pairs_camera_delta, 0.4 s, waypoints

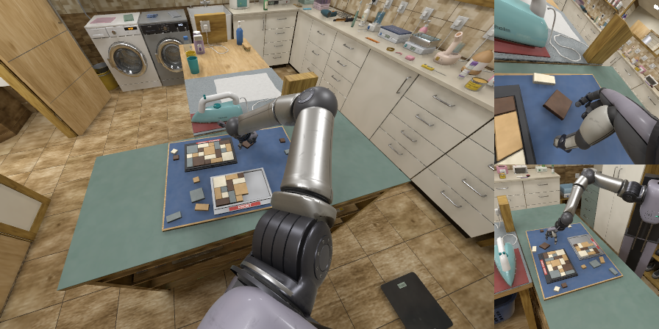R -3 -97 802, -14 52 84, 73 -52 45, 42, tips 13 2 104, 13 76 105, 5 37 62, -8 34 55. Base. Head -57 52. Camera 633, 0 -61 -79

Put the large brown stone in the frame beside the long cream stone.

position x=+4 y=-28 z=+34 rotation rx=+2.9 ry=-3.1 rz=-3.9 grip=-1 thumb thumb_x=+0 thumb_y=+1 thumb_z=+0 index index_x=+0 index_y=+0 index_z=+0 middle middle_x=+0 middle_y=+0 middle_z=+0 ring ring_x=+0 ring_y=-1 ring_z=-1 | base forward=+0 left=+0 turn_left=+0.0
